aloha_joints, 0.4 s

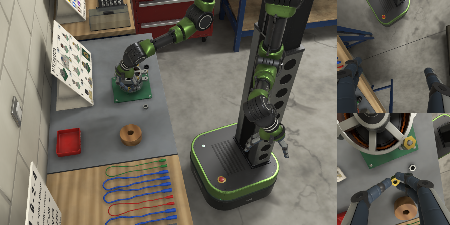R joints -11 11 75 -26 -58 -133, 575 -161 125, -5 2 -100, -89 45 5, 6, tips 0 -12 144, 12 11 147, -12 12 146. L joints 51 -14 124 -42 -106 -101, 199 481 256, 0 0 -100, -81 59 0, 126, tips 0 75 145, 12 -74 147, -12 -74 147. Torso joints 832. Base. Camera 798 1129 1439, -20 -62 -76, -94 34 -3
[0.899, -0.250, 2.162, -0.731, -1.856, -1.763, 1.00, 0.000, 0.075, 0.145, 0.012, -0.074, 0.147, -0.012, -0.074, 0.147, -0.196, 0.196, 1.304, -0.462, -1.014, -2.326, 0.05, 0.000, -0.012, 0.144, 0.012, 0.011, 0.147, -0.012, 0.012, 0.146, 0.832, 0.000, 0.000, 0.000]

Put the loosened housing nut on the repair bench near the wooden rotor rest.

[0.899, -0.250, 2.162, -0.730, -1.857, -1.763, 1.00, 0.000, 0.075, 0.145, 0.012, -0.074, 0.147, -0.012, -0.074, 0.147, -0.384, 0.283, 0.981, -0.648, -0.975, -1.857, 0.00, 0.000, -0.002, 0.140, 0.012, 0.000, 0.143, -0.012, 0.005, 0.143, 0.832, 0.000, 0.000, 0.000]
